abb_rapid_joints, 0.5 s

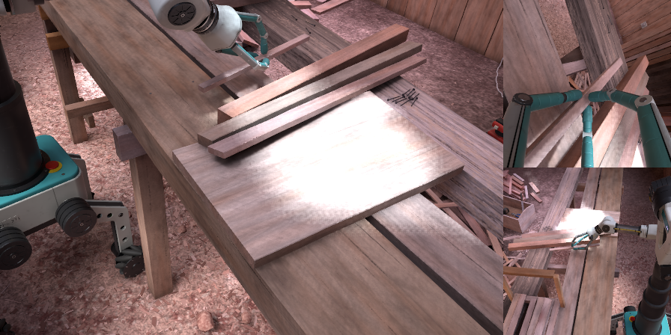R joints -21 12 18 108 41 -42 30, 475 -414 760, 79 10 -60, 41 -82 40, 14, tips 0 -15 199, 8 4 197, -13 8 199. Torso joints 458. Camera -154 -1077 1203, 53 56 -64, 76 -65 5
MoveAbsJ [-21.3,12.5,18.0,108.5,41.5,-42.2,29.6], vmax, fine, tool0;
g_MoveTo 13.6;
Set_thumb [0.0,-15.3,198.8];
Set_index [7.6,4.4,196.8];
Set_middle [-13.3,8.1,199.3];
Set_torso [458.3];

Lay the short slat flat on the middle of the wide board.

MoveAbsJ [-23.3,14.9,22.9,113.6,43.9,-46.7,32.3], vmax, fine, tool0;
g_MoveTo 0.0;
Set_thumb [0.0,-11.2,197.5];
Set_index [7.9,4.7,197.0];
Set_middle [-9.3,2.3,197.2];
